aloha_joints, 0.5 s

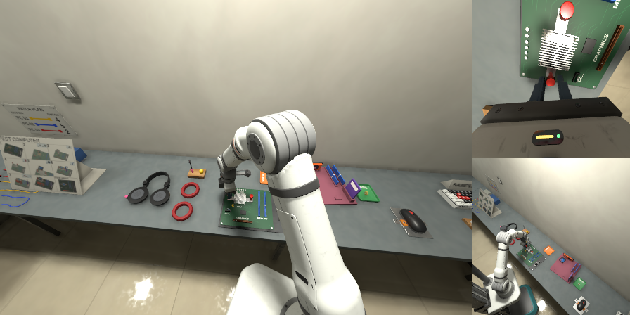R joints -50 37 106 0 37 104, 398 401 68, 0 0 -100, -82 -57 0, 24. Torso joints 518. Head 24 43. Camera 0 184 735, 67 30 -68, 41 -91 0
[-0.869, 0.647, 1.849, 0.008, 0.643, 1.821, 0.22, 0.518, 0.421, 0.748]

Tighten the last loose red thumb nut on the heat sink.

[-0.866, 0.649, 1.845, 0.021, 0.650, 0.572, 0.22, 0.518, 0.420, 0.748]
